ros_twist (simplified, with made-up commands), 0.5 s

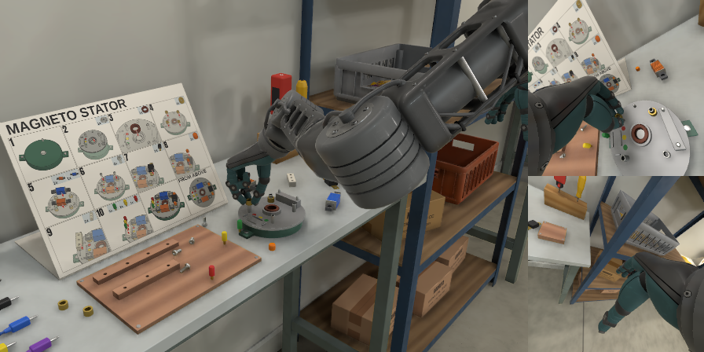R 384 -29 169, 0 0 -100, 100 1 0, 96, tips 15 -12 123, 21 106 124, 4 106 125, -13 107 122. L 409 553 58, 0 1 -100, -68 -73 -1, 6, tips 15 -36 124, 24 -56 126, 6 -58 125, -10 -42 58. Base. Camera -501 780 529, 88 -25 -41, -27 -96 1

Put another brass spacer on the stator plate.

right_twist: {linear: {x: 0.000, y: 0.000, z: 0.000}, angular: {x: 0.00, y: 0.00, z: 0.00}}
right_gripper: {position: 0.096}
right_thumb: {thumb_x: 0.000, thumb_y: 0.000, thumb_z: 0.000}
right_index: {index_x: 0.000, index_y: 0.000, index_z: 0.000}
right_middle: {middle_x: 0.000, middle_y: 0.000, middle_z: 0.000}
right_ring: {ring_x: 0.000, ring_y: 0.000, ring_z: 0.000}
left_twist: {linear: {x: -0.001, y: 0.000, z: -0.026}, angular: {x: 0.00, y: 0.00, z: 0.00}}
left_gripper: {position: 0.000}
left_thumb: {thumb_x: 0.000, thumb_y: 0.000, thumb_z: 0.000}
left_index: {index_x: 0.000, index_y: 0.000, index_z: 0.000}
left_middle: {middle_x: 0.000, middle_y: 0.000, middle_z: 0.000}
left_ring: {ring_x: 0.000, ring_y: 0.000, ring_z: 0.000}
cmd_vel: {linear: {x: 0.000, y: 0.000}, angular: {z: 0.000}}
